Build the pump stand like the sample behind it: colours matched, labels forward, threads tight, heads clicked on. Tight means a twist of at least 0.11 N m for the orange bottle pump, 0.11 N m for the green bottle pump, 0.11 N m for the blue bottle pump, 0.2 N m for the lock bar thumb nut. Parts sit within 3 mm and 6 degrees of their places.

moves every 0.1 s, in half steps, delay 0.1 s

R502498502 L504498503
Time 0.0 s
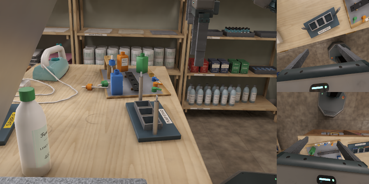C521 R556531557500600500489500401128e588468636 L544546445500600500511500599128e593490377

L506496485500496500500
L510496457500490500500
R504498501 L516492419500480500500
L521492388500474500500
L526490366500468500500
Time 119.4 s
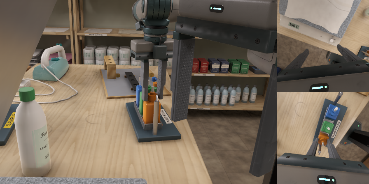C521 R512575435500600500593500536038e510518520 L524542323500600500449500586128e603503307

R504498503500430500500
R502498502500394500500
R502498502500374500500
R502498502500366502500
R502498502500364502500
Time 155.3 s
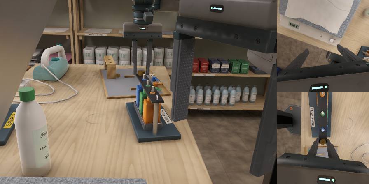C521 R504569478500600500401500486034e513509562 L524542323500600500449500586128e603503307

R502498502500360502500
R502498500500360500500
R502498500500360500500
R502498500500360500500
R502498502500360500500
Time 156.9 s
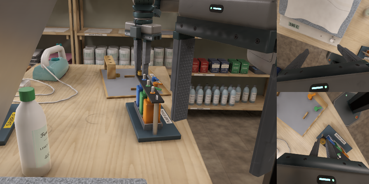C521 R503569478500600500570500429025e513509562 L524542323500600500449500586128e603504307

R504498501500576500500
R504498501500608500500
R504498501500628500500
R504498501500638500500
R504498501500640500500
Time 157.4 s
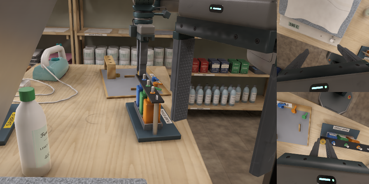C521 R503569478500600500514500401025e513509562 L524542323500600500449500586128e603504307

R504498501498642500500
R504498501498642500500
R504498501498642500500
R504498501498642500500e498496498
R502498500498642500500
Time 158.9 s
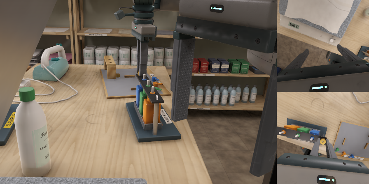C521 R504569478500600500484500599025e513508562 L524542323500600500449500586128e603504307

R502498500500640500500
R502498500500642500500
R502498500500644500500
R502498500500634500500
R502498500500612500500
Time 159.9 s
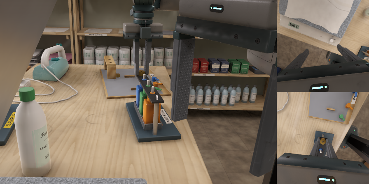C521 R504569478500600500597500523025e513507562 L524542323500600500449500586128e603504307

hold
R502498500500498500510
R502498500500498500509
hold
hold
R503498505500478500500
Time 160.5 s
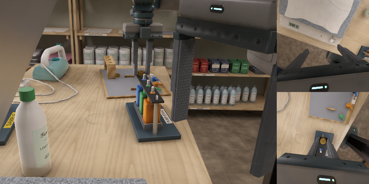C521 R503569477500600500597500524034e513507562 L524542323500600500449500586128e603504307

R501498504500438500500e500494500
R502498502500398500500
R502498502500374502500
R502498502500364502500
R502500502500362500500
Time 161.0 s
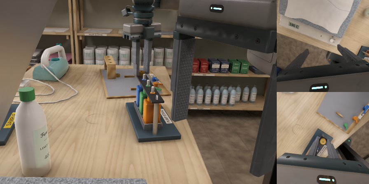C521 R504569478500600500568500573034e513507562 L524542323500600500449500586128e603504307

R502498502500360500500
R504498501500360500500
R504498501498360500500
R504500503500362500500
R502500502500362500500
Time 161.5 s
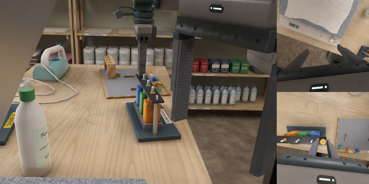C521 R504569478500600500473500596034e513508562 L524542323500600500449500586128e603504307

R502498502500360500500
R502498502500360500500e498502498
R502498502500360500500
R502498502500360500500
R502498502500360500500
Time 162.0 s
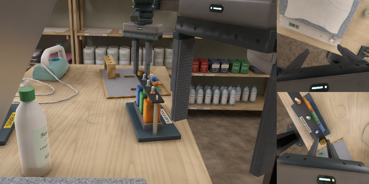C521 R504569478500600500407500537034e513509562 L524542323500600500449500586128e603504307

R502498502498360500500
R502498502498362500500
R502498502498362500500e500498502
R502498502500360502500
R502498502500360502500
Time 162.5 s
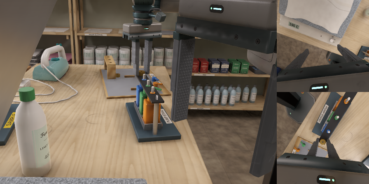C521 R503569478500600500427500432034e513509562 L524542323500600500449500586128e603504307

R504498503500360502500
R504498503500360500500
R502498502500360500500
R502498502500364500500
R502500500500368500500
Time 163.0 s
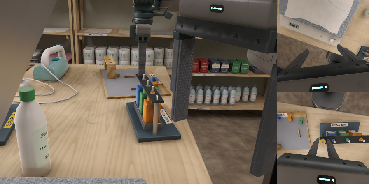C521 R504569478500600500511500401034e513510563 L524542323500600500449500586128e603504307

R502500500500394502497
R502500502500434502500
R502498502500472500488
hold
R504498503500500500500
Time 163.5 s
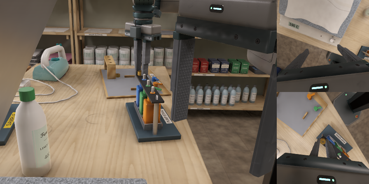C521 R503569478500600500571500430024e513510562 L524542323500600500449500586128e603504307

hold
R504498503500516500492
R504498503500542500500
R504498503500576500500
R504498501500606500500e499496496
R504498501500628500500
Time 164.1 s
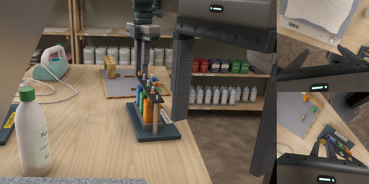C521 R503569478500600500556500417024e513510562 L524542323500600500449500586128e603504307

R504498501500638500500
R504498501500640500500
R504498501500640500500
R504498501500642500500
R504498501500642500500e498494498
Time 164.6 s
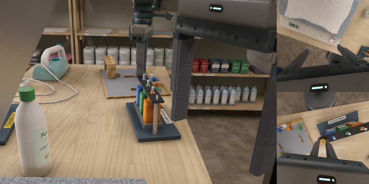C521 R503569478500600500463500407024e513510562 L524542324500600500449500586128e603504307

R504498501498642500500
R504498499498642500500
R504498499498642500500
R502498498498642500500
R502498498498640500500
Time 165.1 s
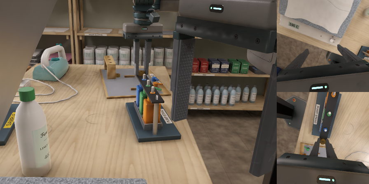C521 R503569478500600500401500485024e513509562 L524542323500600500449500586128e603504307

R502498498498640500500
R502498498498642500500
R502498498498642500500e500494498
R502498498498642500500
R500498500500642500500
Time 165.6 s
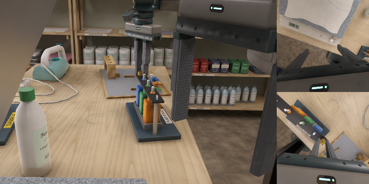C521 R504569478500600500445500584024e513508562 L524542323500600500449500586128e603504307

R500498500500642500500
R500498500500642500500
R500498500500642500500
R500498500500642502500
R500498500500644502500
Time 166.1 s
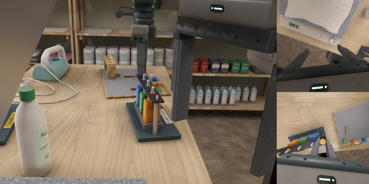C521 R504569478500600500534500594024e513508562 L524542323500600500449500586128e603504307

R502498500500634500500
R502498502500612500500
R502498502500578500500
R502498502500544500500
hold
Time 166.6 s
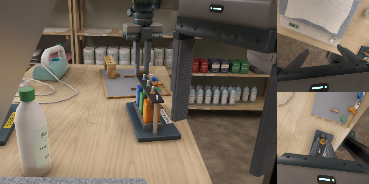C521 R504569478500600500595500531024e513508562 L524542323500600500449500586128e603504307

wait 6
R503498505
hold
hold
R503498505500500500510
hold
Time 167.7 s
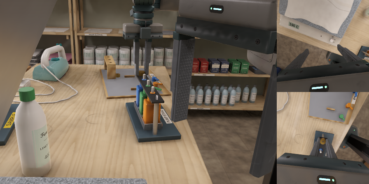C521 R504569478500600500597500524025e513508563 L524542323500600500449500586128e603504307

hold
hold
R502498500500492500500
R502498500500458500500e499496496
R502498502500418502500
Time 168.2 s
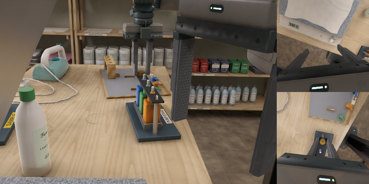C521 R504569478500600500597500526034e513508563 L524542323500600500449500586128e603504307

R502498502500384502500
R502498502500368500500
R502498502500362500500
R502498502500360500500
R502498502500360500500
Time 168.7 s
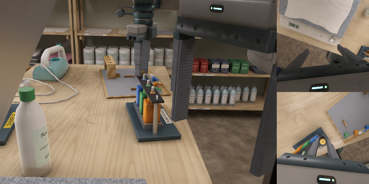C521 R504569478500600500534500594034e513508562 L524542323500600500449500586128e603503307

R502498502500360500500
R502498502500362500500
R502498502498362500500
R502498502498360500500
R502498502500360500500
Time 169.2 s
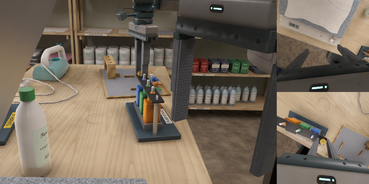C521 R504569478500600500445500584034e513509562 L524542323500600500449500586128e603503307

R504498503500360502500e498498498
R504498501500360502500
R502498500500360500500
R502498502500360500500
R502498502500362500500
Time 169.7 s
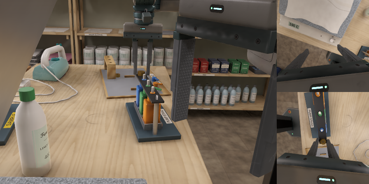C521 R504569478500600500400500496034e513509562 L524542323500600500449500586128e603503307

R502500502500362500500
R502498502500362500500
R502498502500360500500
R502498502500360500500
R504498503500360500500
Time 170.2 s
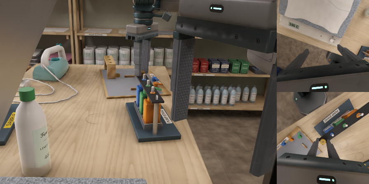C521 R504569478500600500460500408034e513510562 L524542323500600500449500586128e603503307

R504500503500360500500
R504498503500362500500e499498496
R502500502500366500500
R502498502500376500496
R502498500500414500500
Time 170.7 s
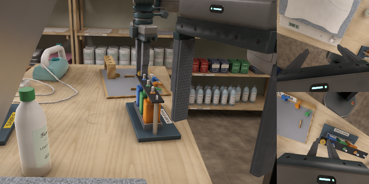C521 R504569478500600500556500417032e513510562 L524542323500600500449500586128e603504307

R502498502500454500486
hold
R502498502500502500500
R502498502500526500500
R502498502500554500500
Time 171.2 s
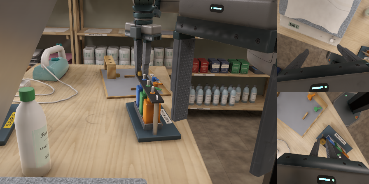C521 R504569478500600500569500427025e513510562 L524542323500600500449500586128e603504307

R502498502500588500490
R502498502500616500500
R502498502500632500500
R502498502500638500500
R502498502500640500500e498492498
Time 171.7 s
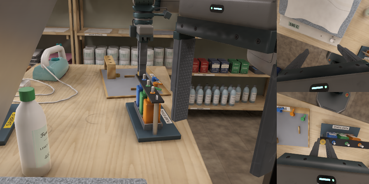C521 R504569478500600500495500400025e513510562 L524542323500600500449500586128e603504307

R502498502500640500500
R502498502500640500500
R502498502500640500500
R502498502500640500500
R502498502500642500500
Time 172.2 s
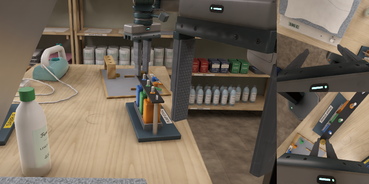C521 R504569478500600500412500453025e513509563 L524542323500600500449500586128e603504307

R503498505500642500500
R503498505500640500500
R503498505500640500500
R503498505500640500500
R504498503500640500500
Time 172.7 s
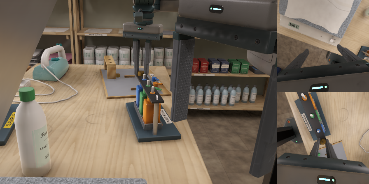C521 R503569478500600500414500551025e513509563 L524542323500600500449500586128e603504307

R504498503500640500500e499494496
R504498503500640500500
R504498503500638500500
R504498503498624500500
R504498503498606500500
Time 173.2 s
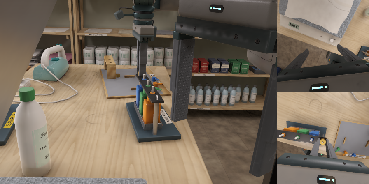C521 R503569478500600500498500600025e513508562 L524542323500600500449500586128e603503307

R504498503498588500500
R504498503500576500500
R502498502500568500500
R502498502500560500500
R502498502500542500500
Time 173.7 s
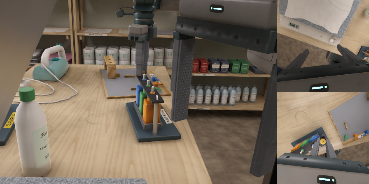C521 R504569478500600500547500588025e513508563 L524542323500600500449500586128e603503307

R502498502500524500500
hold
hold
hold
R504498503500516500500
R504498503500526500500
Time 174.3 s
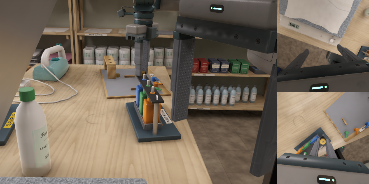C521 R504569478500600500558500581025e513508563 L524542323500600500449500586128e603503307

R504498503500526500500
hold
hold
hold
R501498504500516500500e500496500
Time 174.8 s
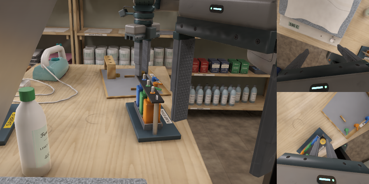C521 R504569478500600500568500574025e513508563 L524542323500600500449500586128e603503307

R501498504500528500500
R501498504500526500500
R504498503500516500500
hold
hold
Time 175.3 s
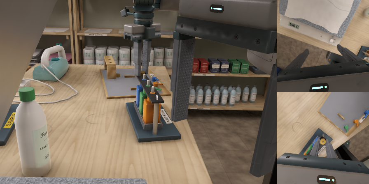C521 R504569478500600500577500564024e513507563 L524542323500600500449500586128e603503307

hold
R504498503500512500500
R504498503500524500500
R504498503500532500500
R504498503500534500500
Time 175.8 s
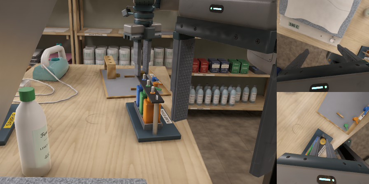C521 R504569478500600500582500558024e513507563 L524542323500600500449500586128e603503307

hold
R501498504500516500500
hold
hold
hold
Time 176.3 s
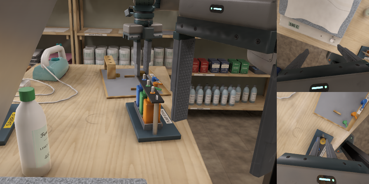C521 R504569478499600500588500548024e513507563 L524542323500600500449500586128e603503307

R501498504500504500511
hold
hold
hold
hold
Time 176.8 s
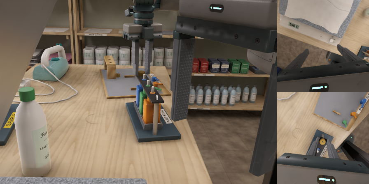C521 R504569478500600500589500546035e513507563 L524542324500600500449500586128e603503307

R504498501
hold
hold
R502498502
hold
R501486504500498500500
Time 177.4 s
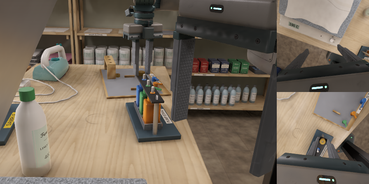C521 R504569478500600500589500546035e513507563 L524542323500600500449500586128e603503307

R501466508500496500500
R498448526497488504503
R492444555497474510500
R484460591496458516504
R480482620495444521500
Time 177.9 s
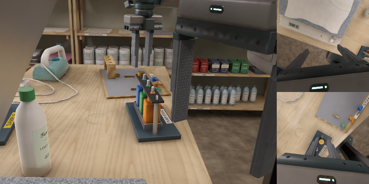C521 R503562483497600499584504554039e514504567 L524543323500600500449500586128e603503307

R475504640496436524500
R474514648498432526500e588520657
R474518648502430529505e599522650
R474518646503430531500e612522644
R476516646505430531500e621524637
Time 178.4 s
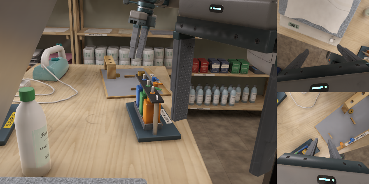C521 R496563515479597490542518589044e535507603 L524542324500600500449500586128e603503307

R476518648509432532500e633522627
R474516650511432534504e640520616 Le494504499
R474516650513434534500e646516603
R474518648515434537500
R476520648519436537500
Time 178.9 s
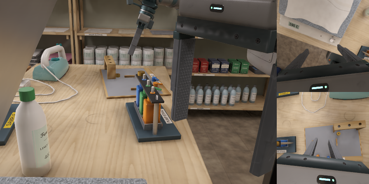C521 R490567547462591483491515598048e565511628 L524542324500600500449500586128e603504307

R477532630519444535503
R477552602516456529500
R473572561511472518500
R466584523
R462578496
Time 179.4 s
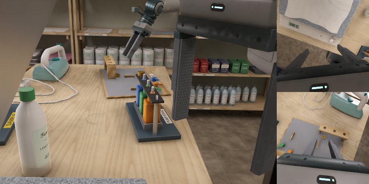C521 R484579566452585479460501592051e582515635 L525542324500600500449500586128e603504307

R466568485
R477546489500500502500
R489524492e483502493
Re492498497
hold
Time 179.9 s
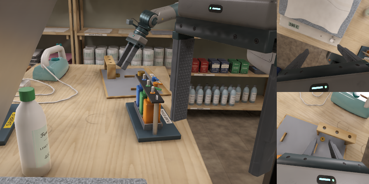C521 R479589564451585478460500591051e577518633 L524542324500600500449500586128e603504307

R502498500
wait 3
R502498500
hold
hold
R495510495
R487522492
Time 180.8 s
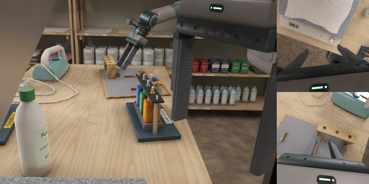C521 R479589564451585478460500591051e576518633 L524542324500600500449500586128e603504307

R481536489
R479540491500500500488
R481536493
R485526494
R492516497
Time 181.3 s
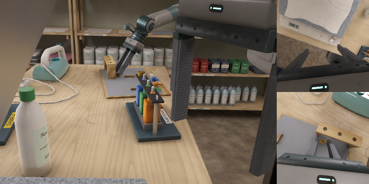C521 R475596562452585478459500591039e571522630 L524542324500600500449500586128e603504307

hold
hold
R502498500500500500491
hold
hold
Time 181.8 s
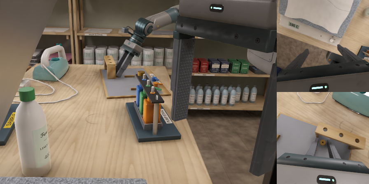C521 R474597561452585478460500591030e571522630 L524542324500600500449500586128e603504307

hold
R502498500500500500489
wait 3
R502498500500500500492
hold
hold
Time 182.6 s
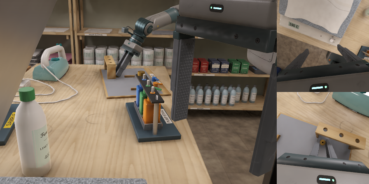C521 R474597561452585478460500591024e571522630 L524542324500600500449500586128e603504307

R513476508
R525454512
R538432518
R546422519
R549418522
R548414519
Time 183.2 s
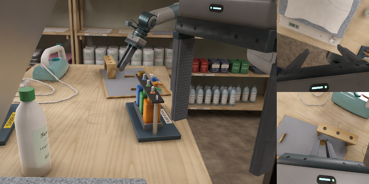C521 R480586564451585479460500592024e579517634 L524542324500600500449500586128e603504307

R542412506502496498500
R534412487507488497500e505466505
R529428440515470494500
R530450397526450490500
R531470361530436486500
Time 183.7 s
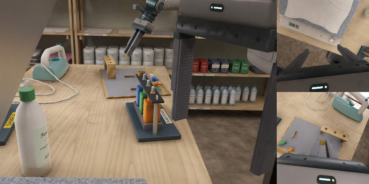C521 R488569561455587478451496587024e577511633 L525542324500600500449500586128e603504307

R531480347531428484500
R534484343529426482500
R534482343525424483500e352472397 Le496500499
R536482344521424483500e358470384
R536482344517422484500e371470378 Le500496502
